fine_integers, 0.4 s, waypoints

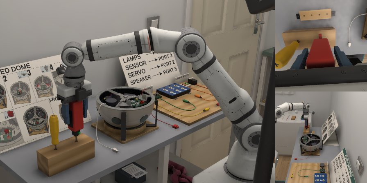R 467 466 164, 0 0 -100, 1 -100 0, 63. Base. Camera -587 1224 795, 65 -65 -38, -70 -72 3
46666,46603,16354,31381,162,-68,6288,0,0,0

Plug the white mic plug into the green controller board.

46666,46528,27711,31379,162,-71,6288,13,0,-1
